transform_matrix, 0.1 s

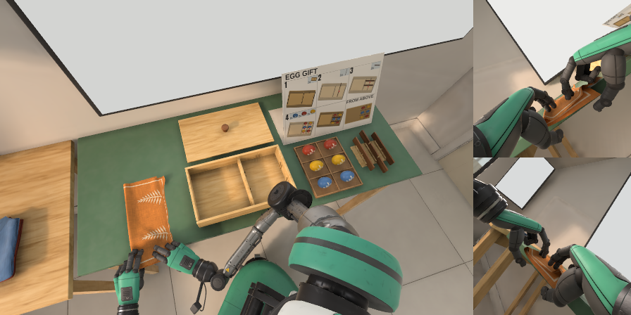R 479 -62 -6, 77 0 -64, 64 0 77, 44, tips 15 18 124, 24 76 125, 6 76 125, -10 41 66, -21 39 59. L 539 -15 -5, 41 -66 -63, -34 54 -77, 44, tips 15 -17 124, 24 -76 125, 6 -76 125, -10 -41 66, -21 -39 60. Base. Camera 217 -86 909, 19 -42 -89, -90 -43 1
right matrix: -0.006 0.636 0.772 0.479 1.000 0.005 0.004 -0.062 -0.001 0.772 -0.636 -0.006; gripper: 0.044; thumb: 0.015 0.018 0.124; index: 0.024 0.076 0.125; middle: 0.006 0.076 0.125; ring: -0.010 0.041 0.066; little: -0.021 0.039 0.059
left matrix: -0.848 -0.339 0.408 0.539 -0.531 0.535 -0.657 -0.015 0.004 -0.774 -0.633 -0.005; gripper: 0.044; thumb: 0.015 -0.017 0.124; index: 0.024 -0.076 0.125; middle: 0.006 -0.076 0.125; ring: -0.010 -0.041 0.066; little: -0.021 -0.039 0.060
base: 0.000 0.000 0.000

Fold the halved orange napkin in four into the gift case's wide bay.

right matrix: -0.004 0.614 0.789 0.483 1.000 0.004 0.003 -0.069 -0.001 0.789 -0.614 -0.002; gripper: 0.034; thumb: 0.015 0.022 0.124; index: 0.024 0.072 0.125; middle: 0.006 0.072 0.125
left matrix: -0.848 -0.325 0.419 0.544 -0.531 0.522 -0.668 -0.019 -0.001 -0.789 -0.615 -0.002; gripper: 0.034; thumb: 0.015 -0.022 0.124; index: 0.024 -0.071 0.125; middle: 0.006 -0.072 0.125
